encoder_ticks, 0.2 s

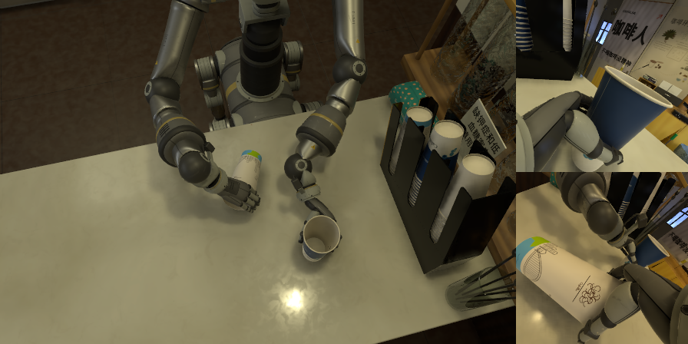R joints 56 33 -23 78 71 -89 -44, 644 -223 66, -5 2 -100, 45 89 -1, 81, tips 13 -8 104, 17 87 104, 3 86 105, -10 82 102, -23 82 89. L joints 73 -3 -75 46 -16 -56 165, 817 -59 70, 81 -47 -36, -50 -87 0, 67, tips 12 1 105, 18 -78 106, 3 -79 105, -11 -76 102, -23 -75 91. Torso joints 249. Camera 1062 -299 1156, -40 12 -91, 24 97 2
2689,2419,1786,2933,2860,1040,1552,81,13,-8,104,17,87,104,3,86,105,-10,82,102,-23,82,89,2877,2014,1191,2575,1866,1412,3931,67,12,1,105,18,-78,106,3,-79,105,-11,-76,102,-23,-75,91,249

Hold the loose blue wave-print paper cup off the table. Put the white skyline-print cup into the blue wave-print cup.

2717,2439,1791,3004,2837,1017,1633,67,13,-3,106,17,84,106,3,86,105,-10,82,102,-23,82,89,2881,2021,1193,2595,1865,1398,3918,51,13,-4,105,18,-76,106,3,-79,105,-11,-75,102,-23,-75,92,250
